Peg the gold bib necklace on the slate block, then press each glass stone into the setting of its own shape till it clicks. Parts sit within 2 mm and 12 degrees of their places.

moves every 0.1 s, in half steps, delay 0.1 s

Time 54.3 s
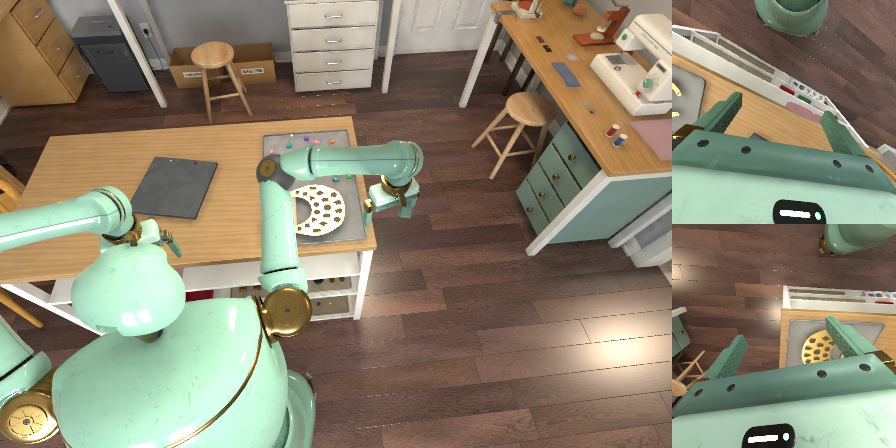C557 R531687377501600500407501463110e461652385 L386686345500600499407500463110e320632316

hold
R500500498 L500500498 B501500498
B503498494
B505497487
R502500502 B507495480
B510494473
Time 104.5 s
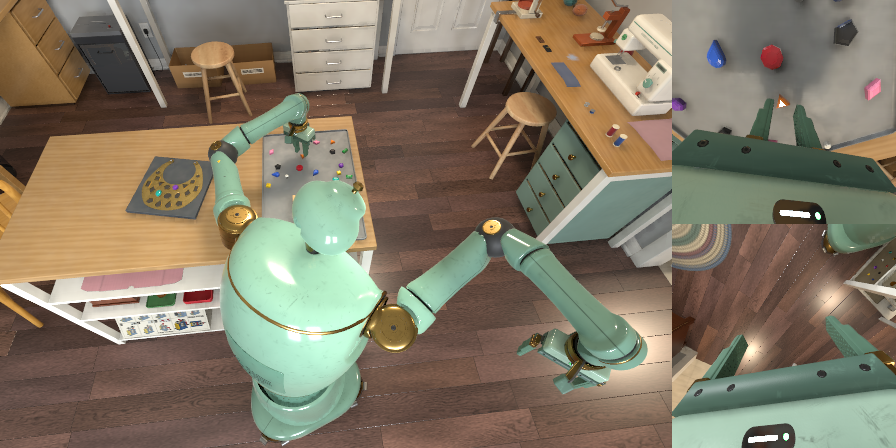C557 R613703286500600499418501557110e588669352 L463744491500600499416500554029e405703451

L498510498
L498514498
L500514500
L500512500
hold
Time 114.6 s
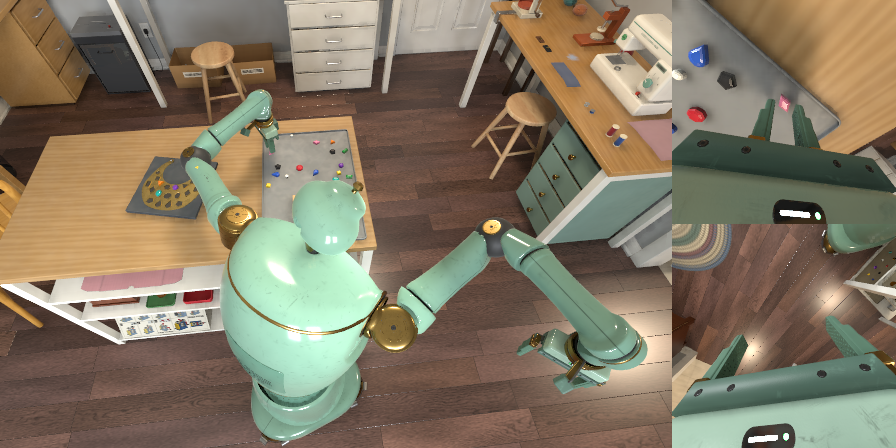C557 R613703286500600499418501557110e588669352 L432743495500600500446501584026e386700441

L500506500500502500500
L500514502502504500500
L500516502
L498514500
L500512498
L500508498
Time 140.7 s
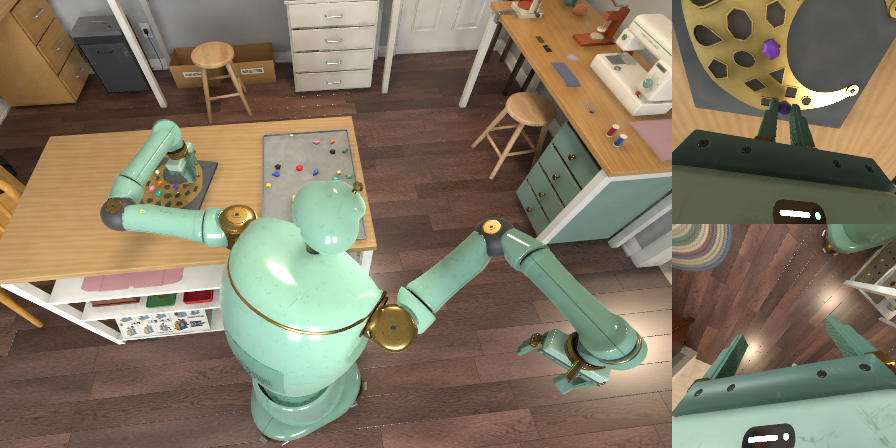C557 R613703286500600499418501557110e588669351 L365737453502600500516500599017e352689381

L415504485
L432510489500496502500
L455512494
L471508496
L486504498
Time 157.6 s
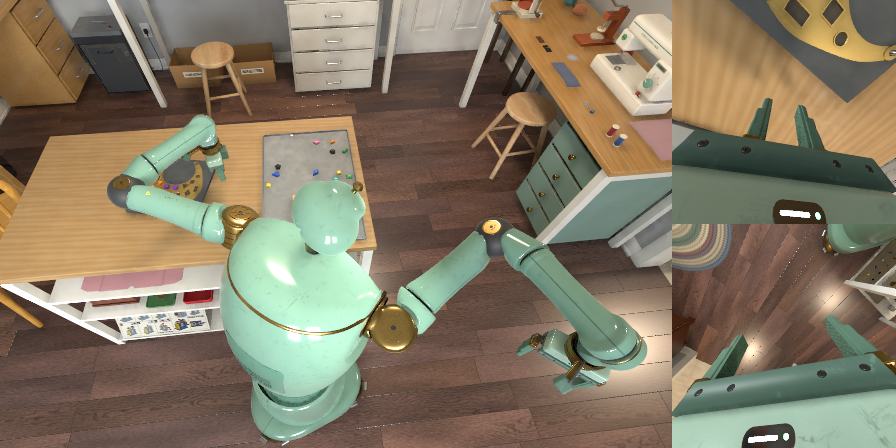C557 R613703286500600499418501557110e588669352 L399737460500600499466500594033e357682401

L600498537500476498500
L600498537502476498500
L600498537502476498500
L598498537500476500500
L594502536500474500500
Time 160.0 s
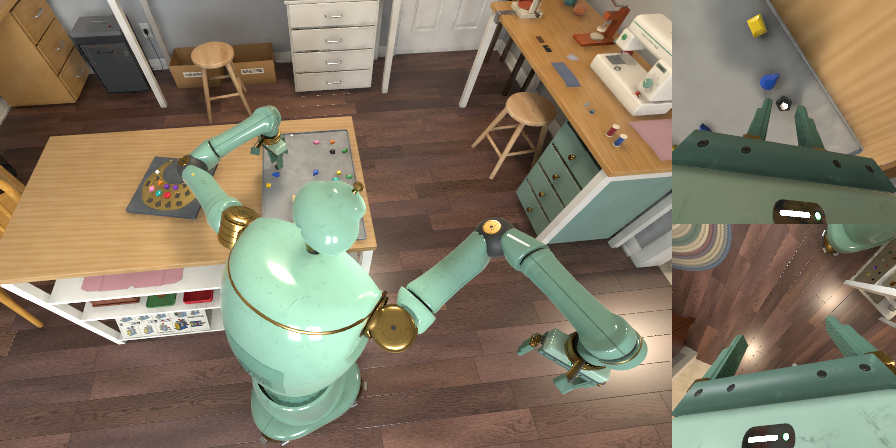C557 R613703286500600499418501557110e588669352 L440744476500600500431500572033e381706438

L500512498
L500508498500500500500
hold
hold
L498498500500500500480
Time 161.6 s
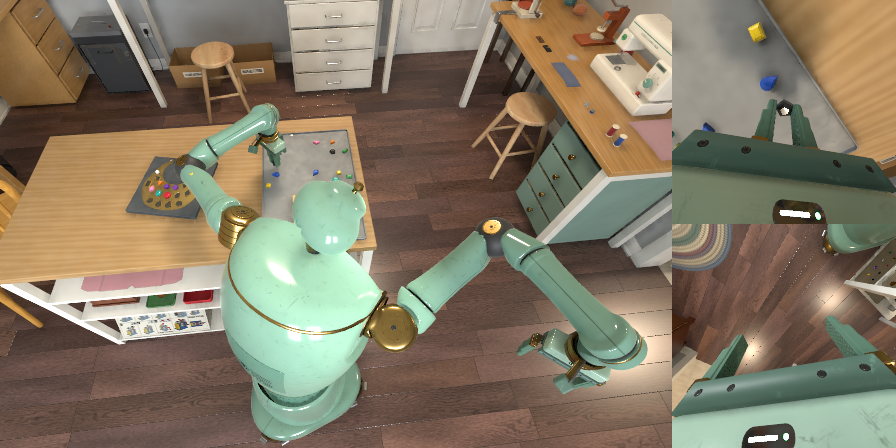C557 R613703286500600499418501557110e588669352 L438740475500600500431500572021e380705437

L425480470498492500500
L410490464498490500500
L400496461498490500500
L396500460500492500500
L395500458500490500500
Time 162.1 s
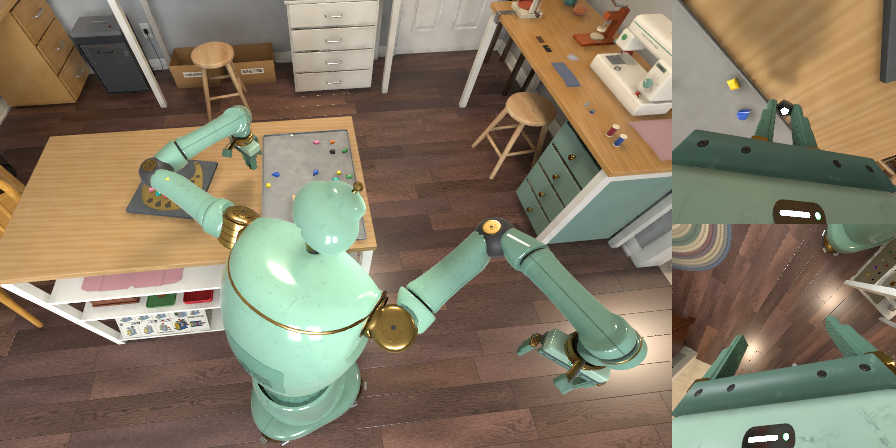C557 R613703286500600499418501557110e588669352 L416737467500600500425500567021e365691420

L396500460500490500500
L396500460498490500500e471472405
L396500460498490500500e478486410
L396500460500490502500e482492412
L396498460500490502500e489494419
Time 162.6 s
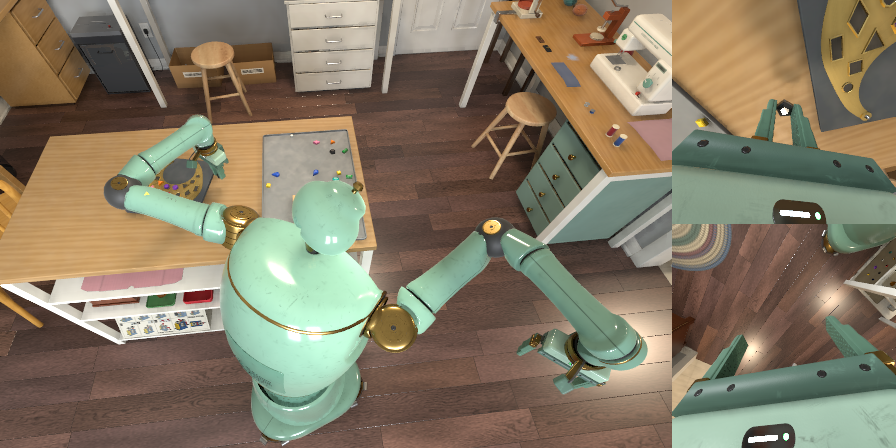C557 R613703286500600499418501557110e588669351 L389737456501600500420501560021e356679393

L396498460500492502500e492500426
L396500460498492500500e495504434
L396500460498490500500e498508440
L394500460500490502500e501510447
L396500460500490502500e500514456
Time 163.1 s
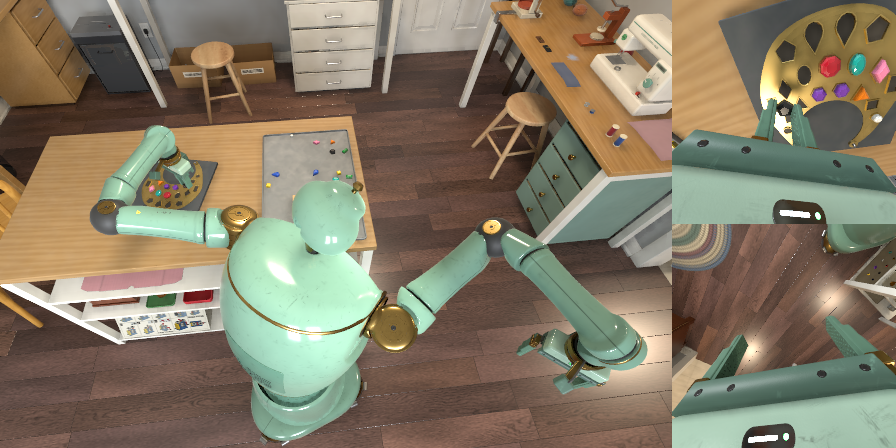C557 R613703286500600499418501557110e588669351 L361736445501600500415501553021e354680374

L398498461500490502500e501514464
L402500463500490502500e500512474
L417506469500490502500e500514482
L436510476500492502500e499514490
L455510484498492502500e499512496
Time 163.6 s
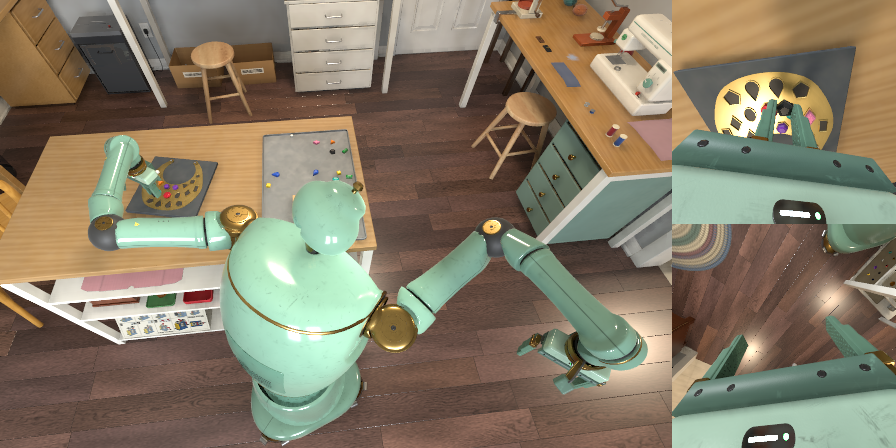C557 R613703286500600499418501557110e588669351 L336738435500600500411500545021e354685364

L470508490e500508498
hold
L496502499
hold
hold
L500504502502498500500
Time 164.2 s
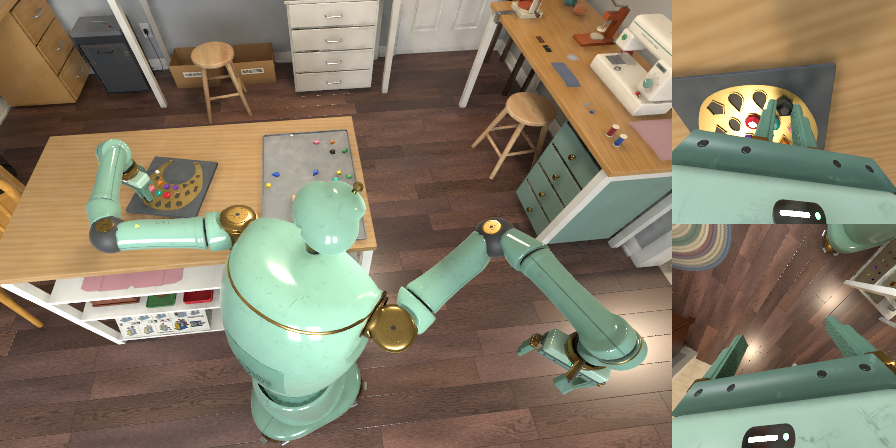C557 R613703286500600499418501557110e588669352 L332739433500600499410500543021e354686364

L500508502
L500510500
L500510500
L500510500
L500510500
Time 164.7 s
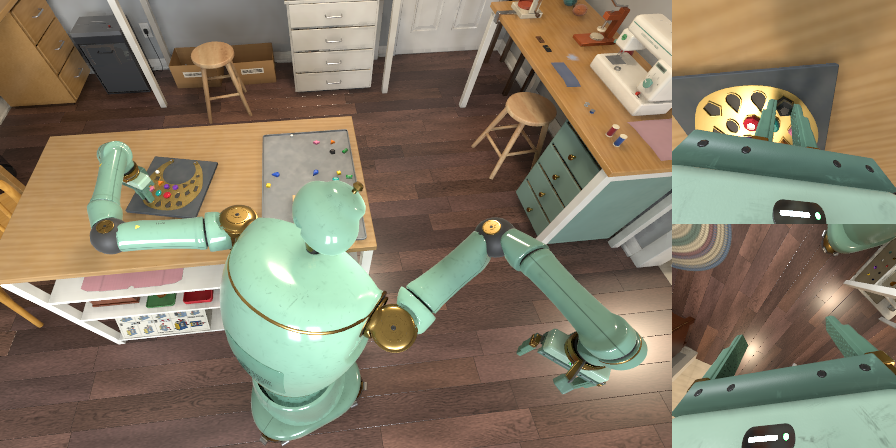C557 R613703286500600499418501557110e588669352 L332741433500600500409500542021e353687364

L500510500
L500508500
L500506500
hold
hold
L498500500
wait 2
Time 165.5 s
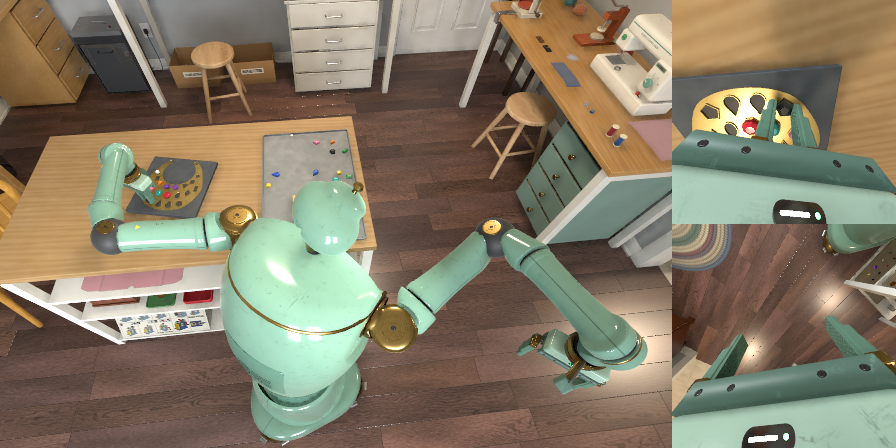C557 R613703286500600499418501557110e588669352 L332743433500600500409500542021e353688364

hold
L500500500500500500500
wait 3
L500500500500500500514
L500500500500500500505
hold
hold
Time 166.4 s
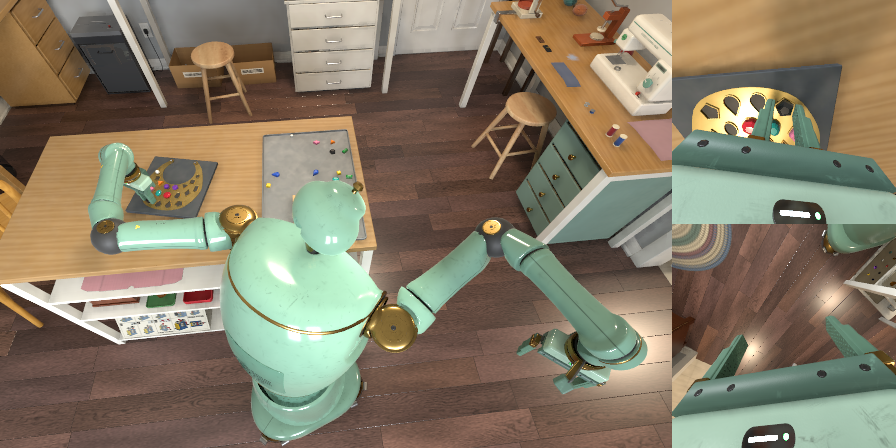C557 R613703286500600499418501557110e588669352 L332743433500600500409500542026e353688364

L500498498
L500492498
L500486500
L500482500
L504480501
L517482508500502500500
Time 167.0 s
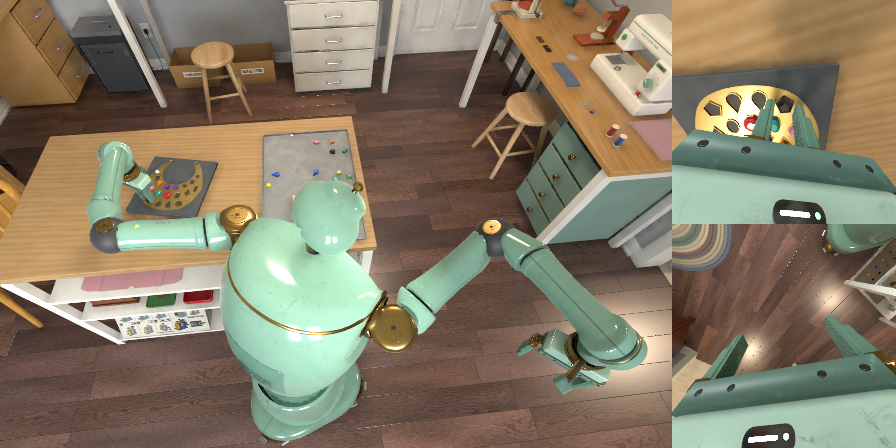C557 R613703286500600499418501557110e588669352 L332740433500600500409500542026e354686364

L537486517500504500500
L558492528500506500500
L574494537500508500500e499492524
L586496543500510498500e498492533
L595498550500510498500e498490545
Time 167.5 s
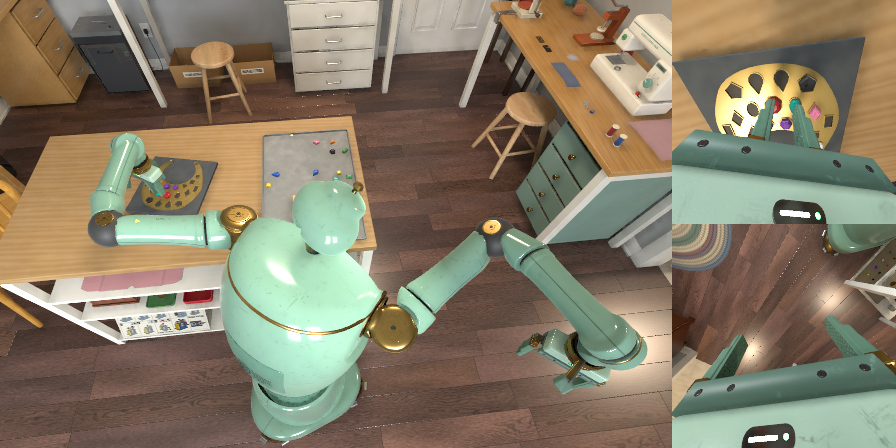C557 R613703286500600499418501557110e588669352 L343737439499600500411499546026e354682367

L597498549500508500500e499488553
L597498549500508500500e502490558
L599498549502510498500e503496564
L600500551502510498500e505500570
L598498551500510498500e511500579
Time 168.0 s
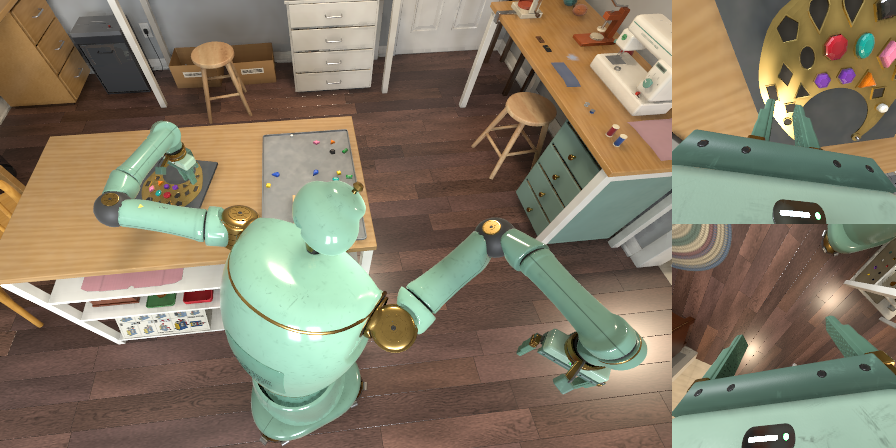C557 R613703286500600499418501557110e588669352 L369737453499600500415500553026e354680381

L597498549500510498500e515506585
L599498549500510500500e517516584
L599498549502508500500e522524588
L597498549502508498500e528532589
L596498552502510498500e537544594
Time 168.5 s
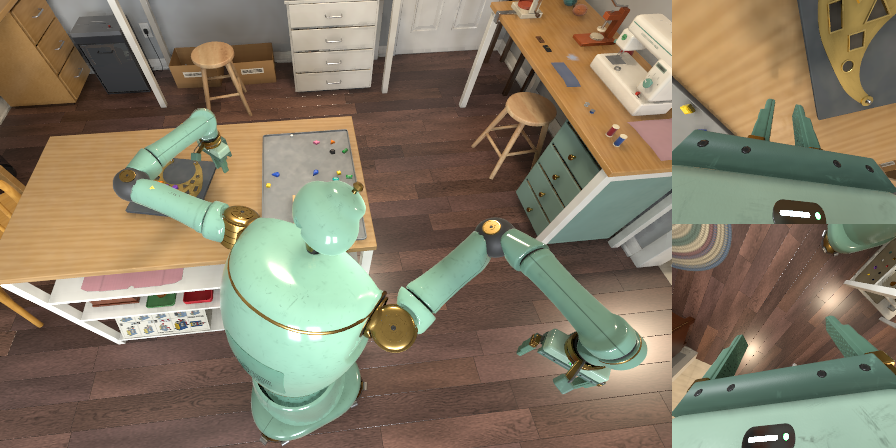C557 R613703286500600499418501557110e588669352 L398737468500600500420500561026e360684409

L598498551500510500500
L600496551500510500500
L599498549502508500500
L597498549502508500500
L598496551502508500500
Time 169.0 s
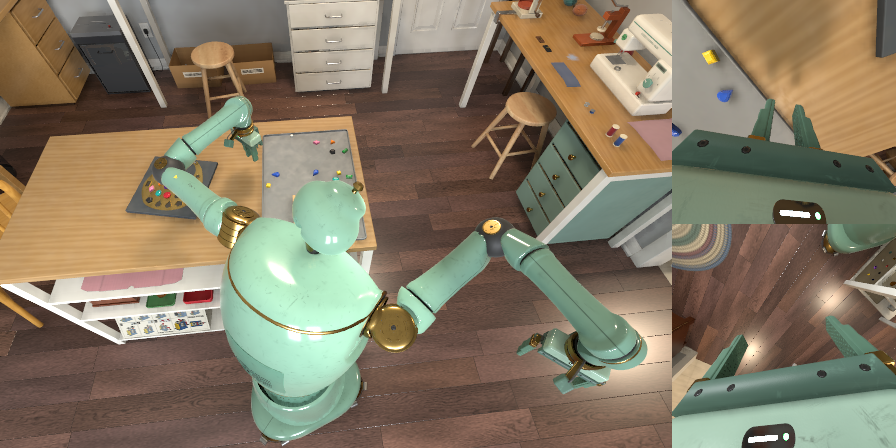C557 R613703286500600499418501557110e588669352 L423737481500600499426500567026e376702434

L600498551502510500500e596530572
L598498551502510500500e595512560
L596496552502510500500e594496552
L597496549502510500500e597494543
L598496551502508500500
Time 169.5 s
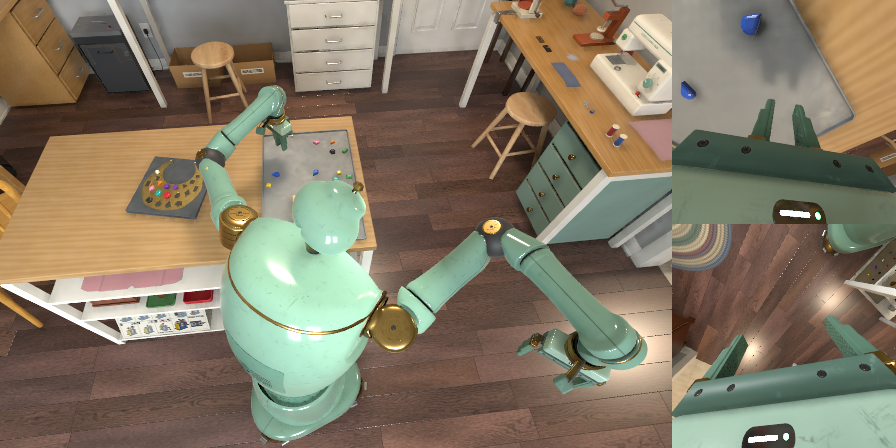C557 R613703286500600499418501557110e588669352 L447737494500600499431501573026e397706447

L594498552502508500500
L589502549504510499500
L574514542504510499500
L557524533504508499500
L537526523504506499500
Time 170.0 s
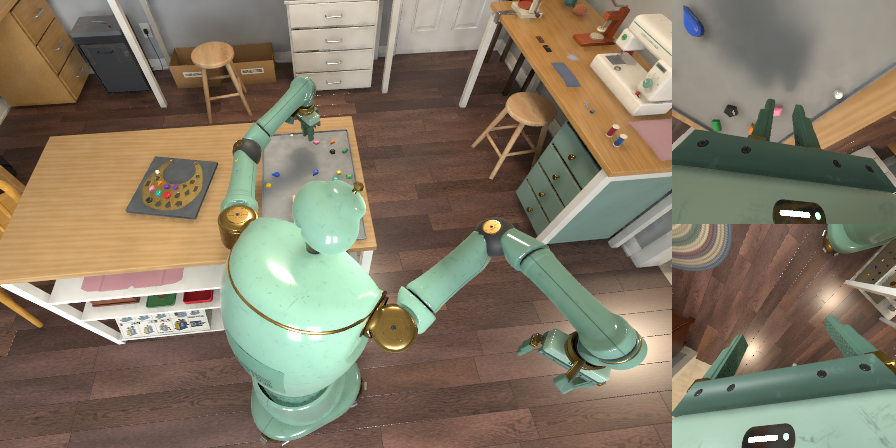C557 R613703286500600499418501557110e588669352 L471739506500600499438501578026e426705455

L522520515504506499500
hold
L500502502
hold
L498498500
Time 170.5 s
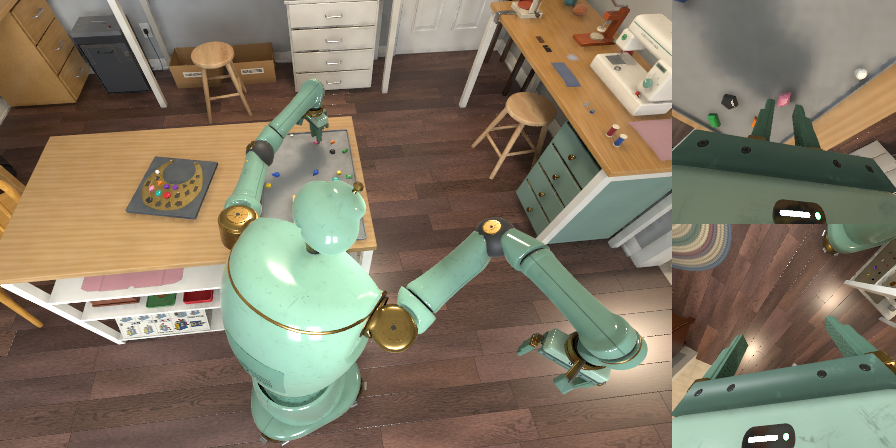C557 R613703286500600499418501557110e588669352 L477743509500600500441500581026e434707454

L500500500
L497508496
L495516495
L496518497
L498516498
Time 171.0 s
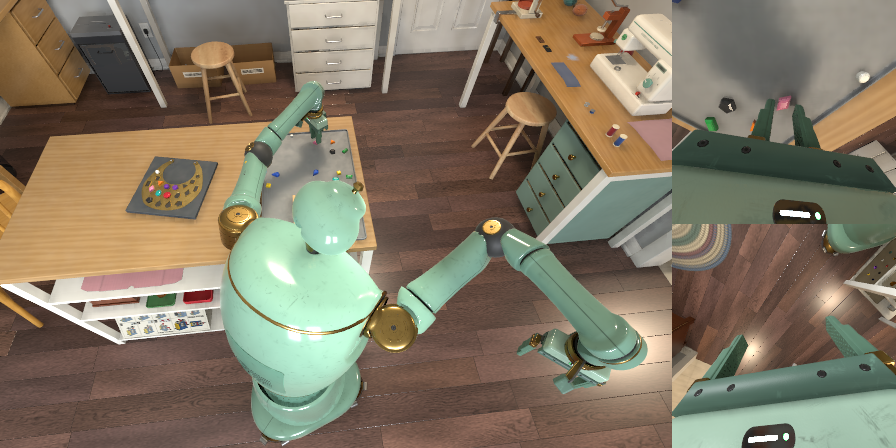C557 R613703286500600499418501557110e588669352 L476745509500600500441500581026e432708454

L500512500
L500508500
hold
hold
L500498498500500500482
hold
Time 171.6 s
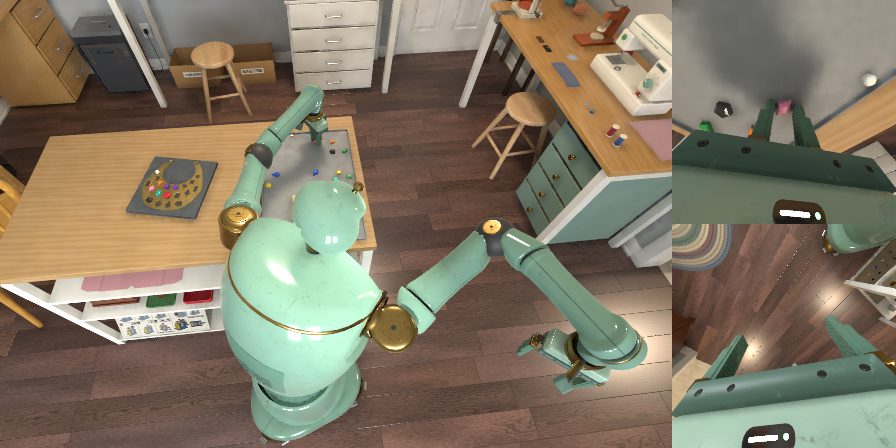C557 R613703286500600499418501557110e588669352 L476748509500600500441500581026e432710454

hold
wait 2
L498496500
L498488498
L500480498
L500472498
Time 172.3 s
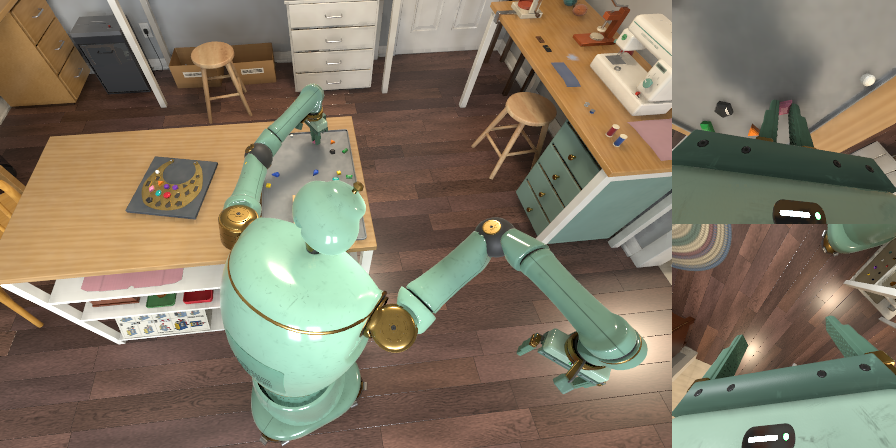C557 R613703286500600499418501557110e588669352 L476747509500600500441500581015e432710454

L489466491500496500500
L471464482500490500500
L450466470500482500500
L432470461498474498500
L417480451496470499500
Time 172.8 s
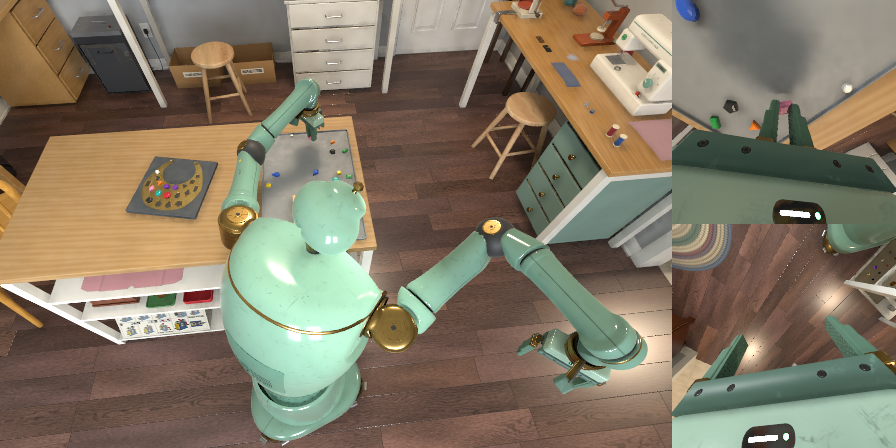C557 R613703286500600499418501557110e588669352 L469738504500600502434499575015e419706454

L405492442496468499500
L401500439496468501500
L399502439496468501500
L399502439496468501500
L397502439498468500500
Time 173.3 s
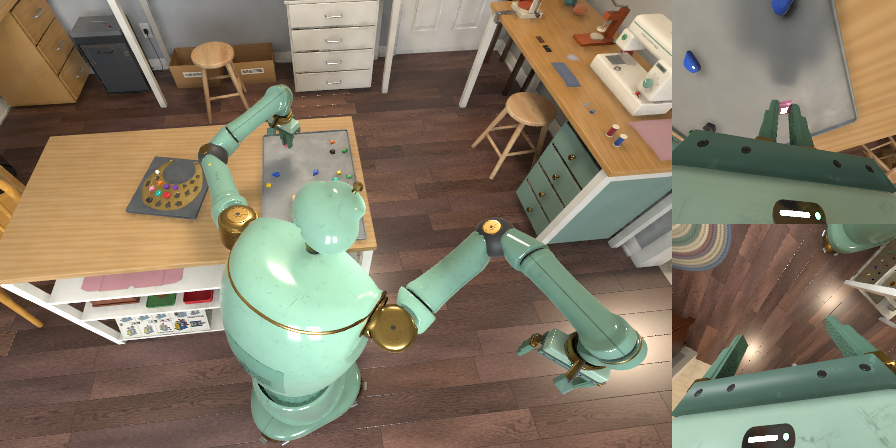C557 R613703286500600499418501557110e588669351 L448736492500600501417500555016e395703446

L399502439498468500500
L399502441498468498500
L401500441498468498500
L399500441498468500500
L399500441498468500500
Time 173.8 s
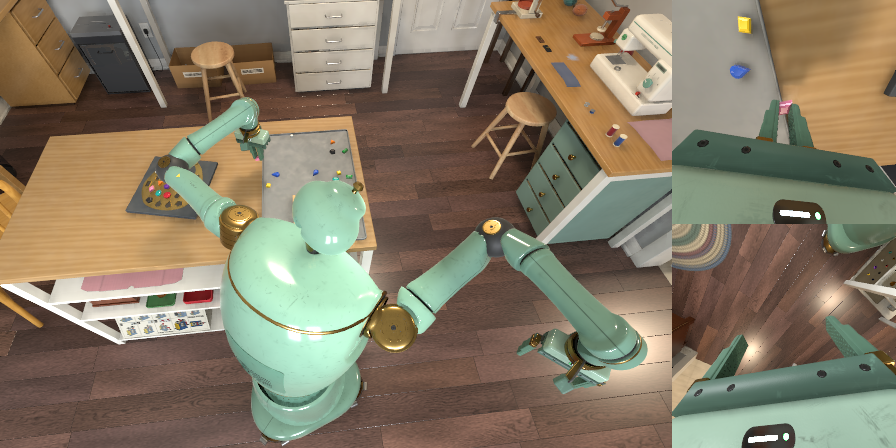C557 R613703286500600499418501557110e588669352 L421737476501600501404500529015e370696427

L399500441498470498500
L399500441498470498500
L399500441498468500500
L401500441498468500500e474478399
L401500443498468500500e481486402
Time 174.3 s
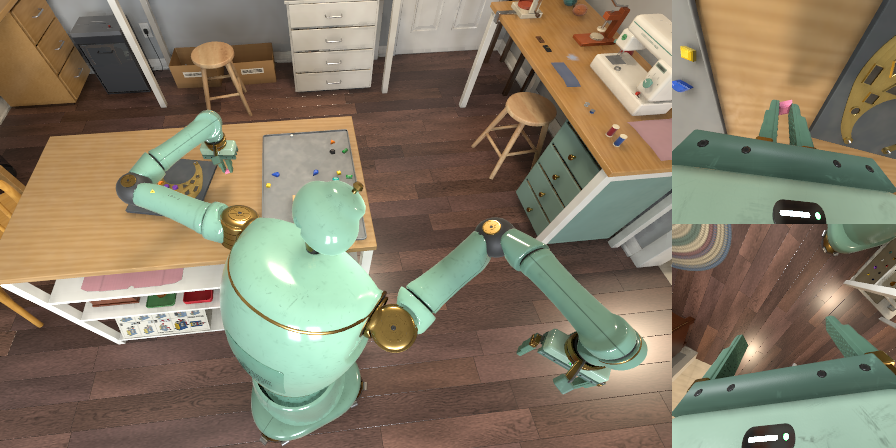C557 R613703286500600499418501557110e588669352 L393737459500600500400500498015e355685394

L402500445500468500500e487492405
L404500444500468500500e494492412
L415504451498468500500e498496428
L432510461498468500500e501500445
L452512472498474502500e501500464
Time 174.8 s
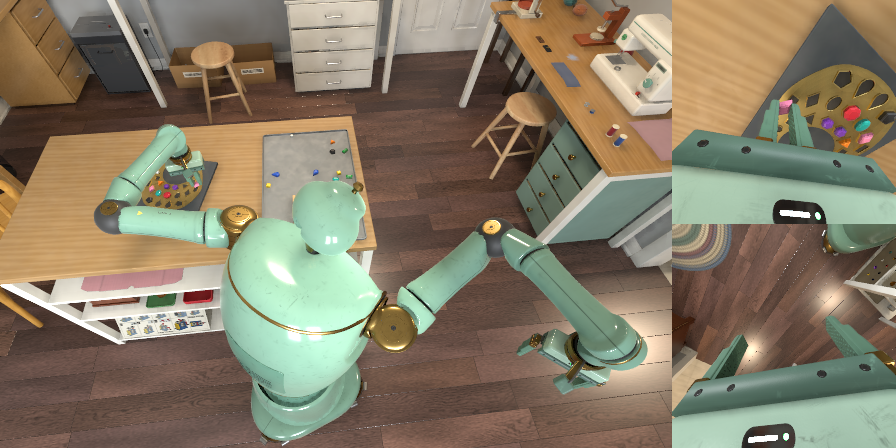C557 R613703286500600499418501557110e588669352 L370737446501600500404501472015e353684375

L467510480500480502500
L481506491500486500500
L492502497500494500500
hold
hold
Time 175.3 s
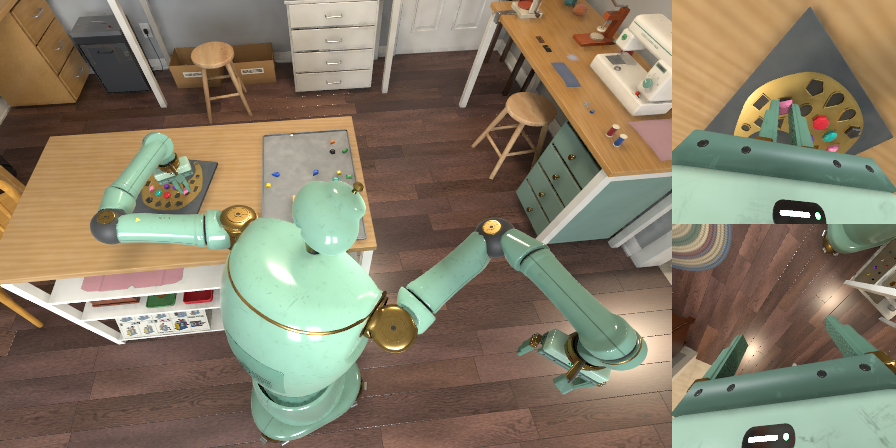C557 R613703286500600499418501557110e588669351 L362739442500600500410500457015e353684369

L502500500
L500504502500500502500
L499508504501502504500
L498510502
L500512500
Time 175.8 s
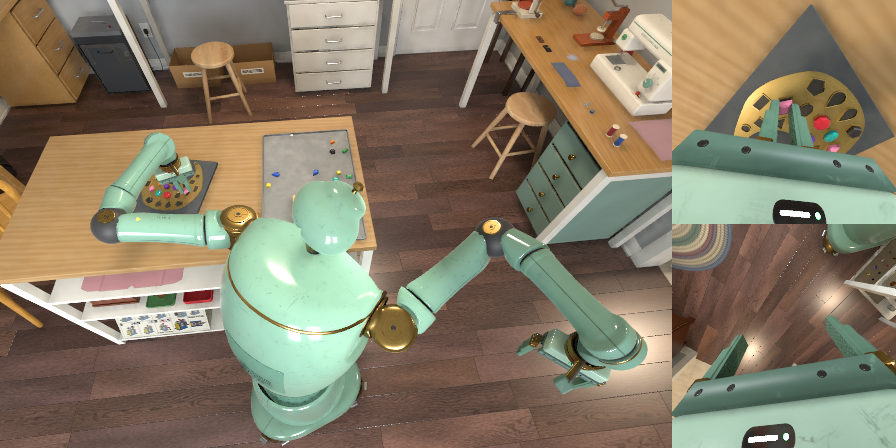C557 R613703286500600499418501557110e588669352 L362740442498600500409499458015e353684370

L500510498
L500508500
L500508500
L500510500
hold
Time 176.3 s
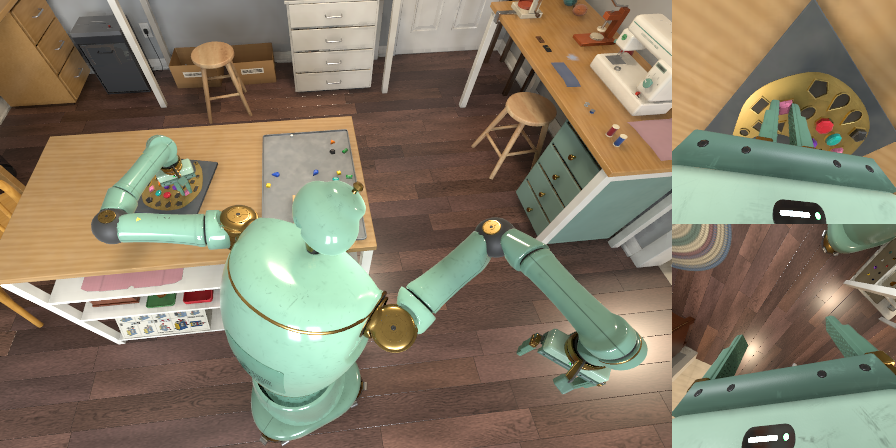C557 R613703286500600499418501557110e588669352 L362743442498600500409498458015e353685370

hold
hold
L498500500500500500500
hold
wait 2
L500500500500500500514
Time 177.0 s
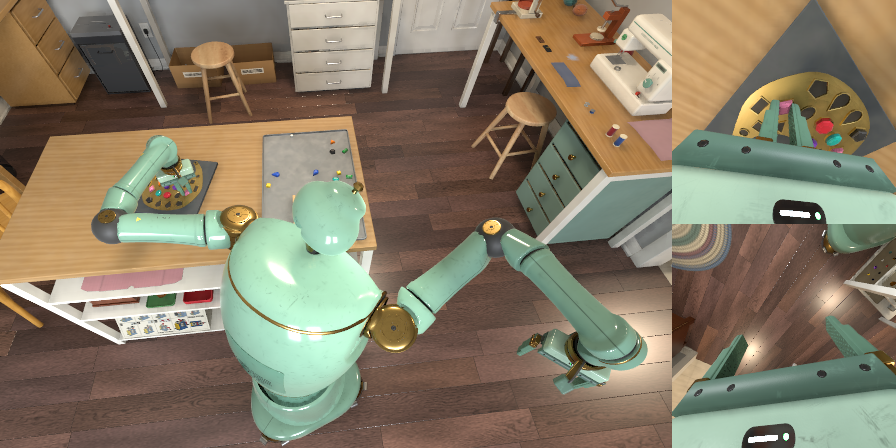C557 R613703286500600499418501557110e588669352 L362743442498600501409498458015e353685370

L500500500500500500505
hold
hold
L500498500
L500492498
L500484498
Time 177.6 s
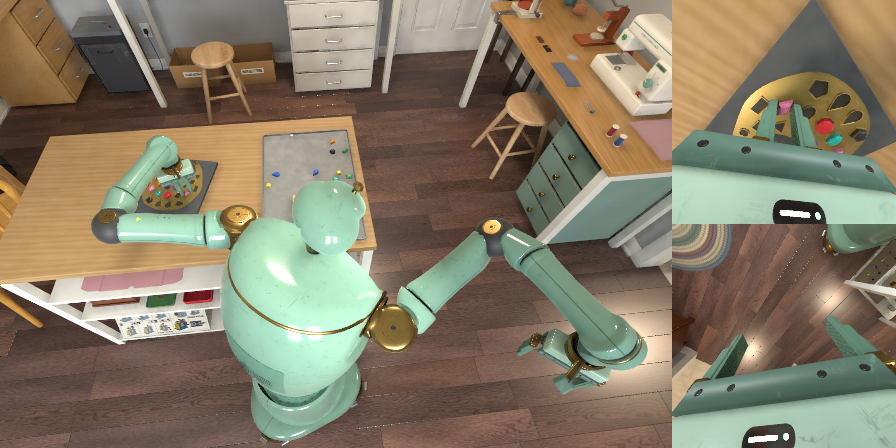C557 R613703286500600499418501557110e588669352 L362743443498600501409498458020e353685370

L500480498
L506480499500502500503
L522482501500510500500
L541486505500518500500
L562492508498528500500e497502525
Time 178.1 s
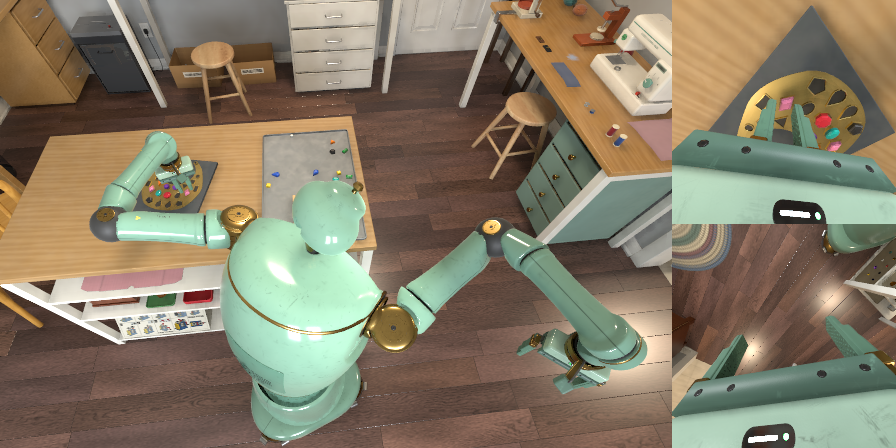C557 R613703286500600499418501557110e588669352 L364738443498600501408498460023e353682370

L576496510498536500500e497506535
L590498512500538498500e498506545
L596498511500538498500e501502554
L598498511500538500500e505504566
L599498513500538500500e508506574
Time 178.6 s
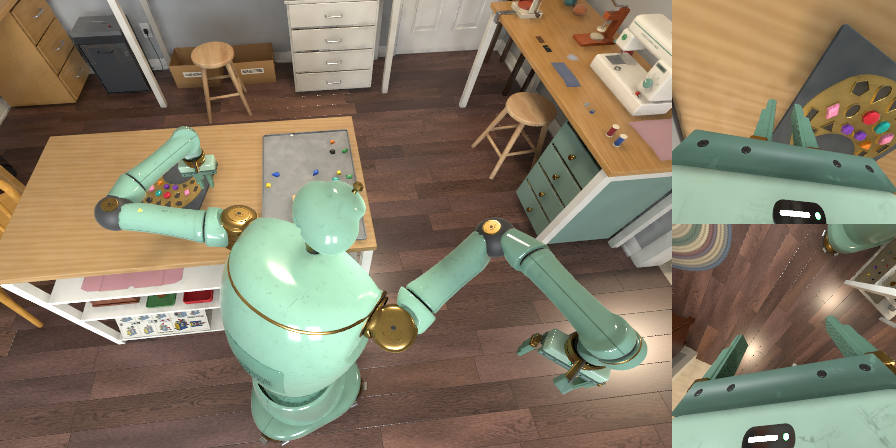C557 R613703286500600499418501557110e588669352 L388737446498600500400498493023e353683384

L599500513500538498500e513510581
L598500511498536498500e515514585
L599498513500536498500e525522594
L599498513500538500500
L599498513500538500500
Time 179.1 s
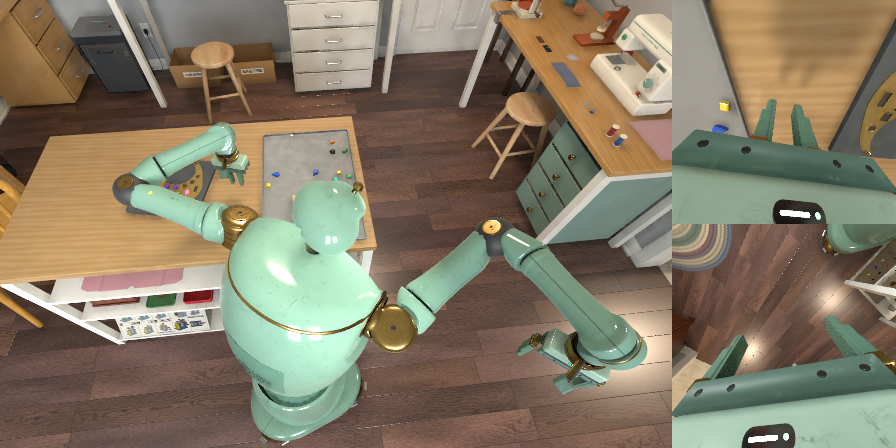C557 R613703286500600499418501557110e588669352 L414737450499600500404499527023e359687407

L599498513500538498500
L599498513500536498500
L599498513500536498500
L599498513500538500500
L599498513502538500500e590544581
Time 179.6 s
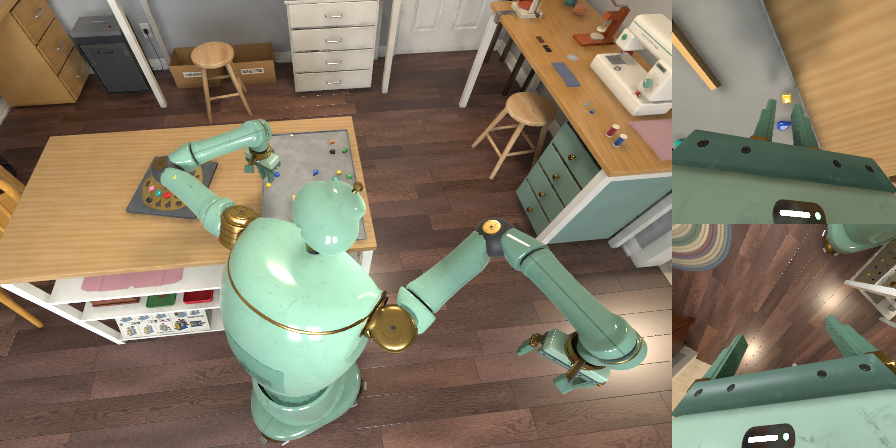C557 R613703286500600499418501557110e588669352 L440737454499600500419500558023e376701434

L599498513502538498500
L599498513500538498500e595514560
L599498515500538500500e594504552
L599498515502536500500e593496544
L599498513502536498500e589492534
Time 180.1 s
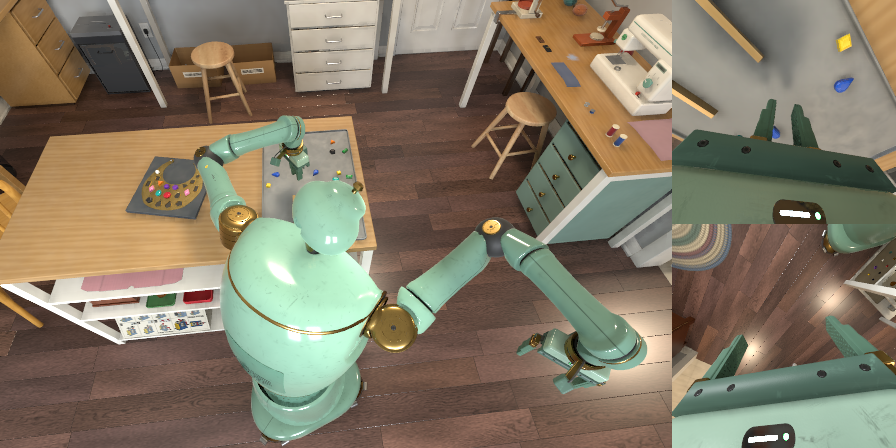C557 R613703286500600499418501557110e588669352 L467737458499600499443500583023e401704449

L599498513502538498500e593496528
L597498515502538498500
L597500515500538498500e593500516
L595502513500536498500
L588506512502536498500
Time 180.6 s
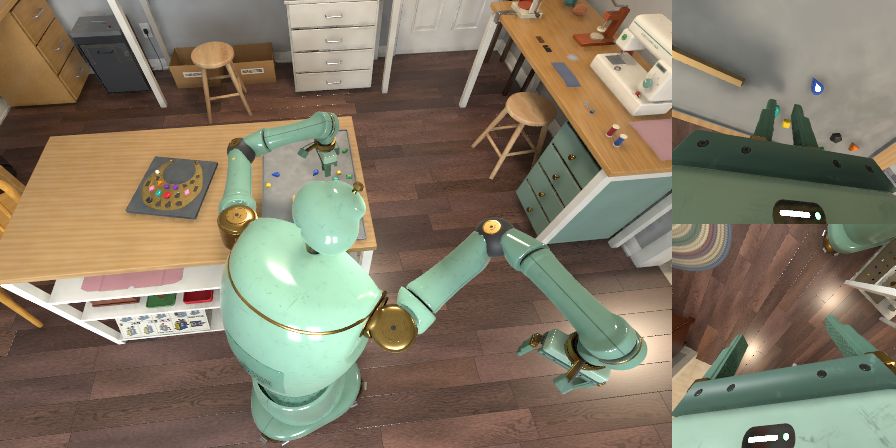C557 R613703286500600499418501557110e588669352 L493737461499600499475501597023e427703455

L574518510502538498500
L554526509502534498500
L535526507502526498500
L519518506502518498500
L506508503
